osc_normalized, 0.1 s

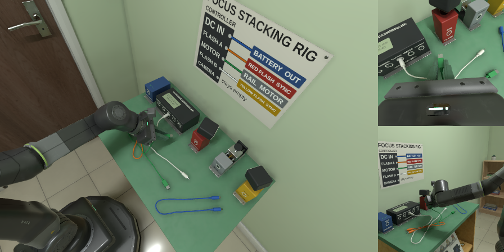R 546 -33 81, 59 -38 -71, -53 -85 1, 14. Base. Camera 303 -316 701, 46 33 -82, 70 -71 10

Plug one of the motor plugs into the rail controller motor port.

[0.035, 0.052, -0.012, -0.006, 0.002, 0.112, 1.00, 0.000, 0.000, 0.000]
